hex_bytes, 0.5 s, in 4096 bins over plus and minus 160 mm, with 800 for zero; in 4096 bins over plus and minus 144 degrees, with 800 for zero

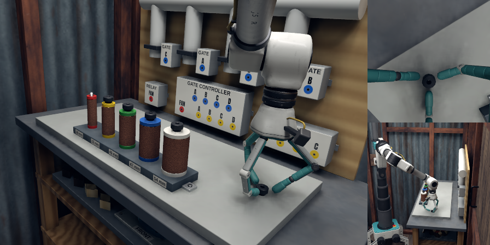R 184 333 523, 0 100 0, -97 0 23, 38, tips 0 -25 167, 22 12 168, -22 13 167. Base. Camera 1196, 2 32 95, 100 -7 0

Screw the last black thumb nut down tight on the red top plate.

8097FE80B800800800CD180081C7FF7D87F88008187E8801800800800
